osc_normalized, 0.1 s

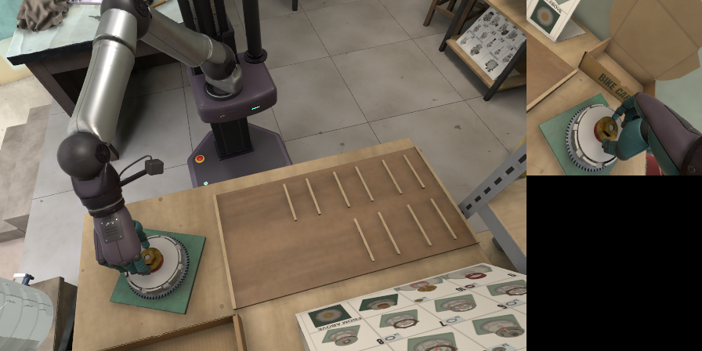R 643 -276 90, -1 -1 -100, 100 -2 -1, 24, tips 15 20 124, 15 74 125, 6 43 74, -10 41 66, -22 39 59. Camera 911 -68 689, -53 11 -84, 29 95 -6

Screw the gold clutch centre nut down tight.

[0.000, 0.000, 0.000, 0.001, 0.004, 0.238, 0.51, 0.000, 0.000, 0.000, 0.000, 0.000, 0.000, 0.000, 0.000, 0.000, 0.000, 0.000, 0.000, 0.000, 0.000, 0.000]
